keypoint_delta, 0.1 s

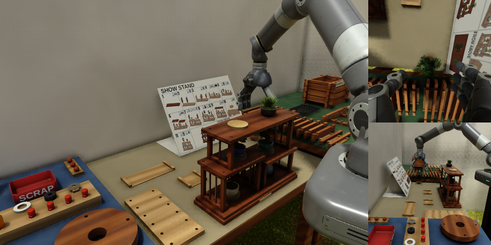R 315 369 1147, 0 100 0, -62 0 78, 115, tips 0 -70 176, 30 68 178, 0 68 178, -30 68 179. Base. Camera 524, -1 35 94, 100 3 0

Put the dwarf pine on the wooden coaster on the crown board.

R500504500497500504503500497t500503499i500497500m500497500r500498499 B500500500
